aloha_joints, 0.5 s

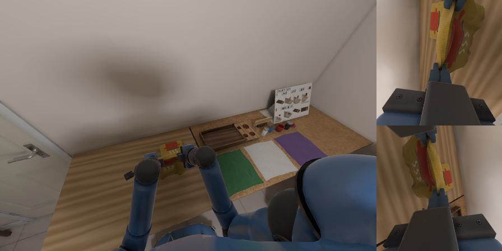R joints -19 -2 145 6 -103 -73, 440 -67 257, 57 31 -76, 80 0 60, 4. L joints -35 4 141 -22 -112 -70, 440 59 257, 60 1 -80, -80 1 -60, 6. Torso joints 787. Base. Camera 108 -22 819, 67 -18 -72, -26 -97 0
[-0.606, 0.068, 2.462, -0.382, -1.952, -1.218, 0.07, -0.332, -0.026, 2.535, 0.112, -1.803, -1.277, 0.05, 0.787, 0.000, 0.000, 0.000]

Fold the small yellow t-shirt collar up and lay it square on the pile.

[-0.602, 0.064, 2.468, -0.379, -1.952, -1.218, 0.04, -0.341, -0.026, 2.536, 0.104, -1.804, -1.274, 0.01, 0.787, 0.023, -0.078, 0.070]
